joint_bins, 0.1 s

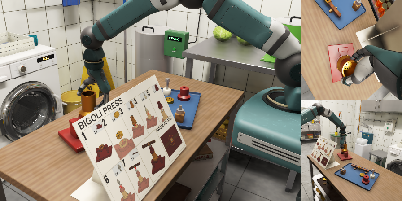R joints -20 53 70 57 170, 668 216 155, 52 30 -80, -69 -40 -60, 66, tips 15 5 124, 21 87 125, 3 86 125. Torso joints 725. Base. Camera -86 809 617, 56 -70 -44, -78 -63 3

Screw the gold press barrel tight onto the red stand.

128 128 128 128 128 136 126 122 128 128 131 128 128 129 128 128 128 128 128
